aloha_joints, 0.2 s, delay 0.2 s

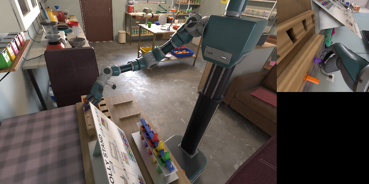R joints 24 36 -11 65 87 -42 -126, 674 -345 115, 78 -19 -60, 24 97 0, 8, tips 15 36 124, 21 59 124, 4 59 123, -10 40 66, -21 39 59. Torso joints 847. Camera 851 315 673, -52 -62 -58, -79 61 6
[0.413, 0.627, -0.198, 1.128, 1.514, -0.738, -2.193, 0.09, 0.015, 0.036, 0.124, 0.021, 0.059, 0.124, 0.004, 0.059, 0.123, -0.010, 0.040, 0.066, -0.021, 0.039, 0.059, 0.847]

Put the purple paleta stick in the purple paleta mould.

[0.420, 0.697, -0.207, 1.257, 1.456, -0.769, -2.022, 0.00, 0.015, 0.042, 0.122, 0.021, 0.057, 0.123, 0.004, 0.055, 0.121, -0.010, 0.040, 0.067, -0.021, 0.039, 0.059, 0.847]
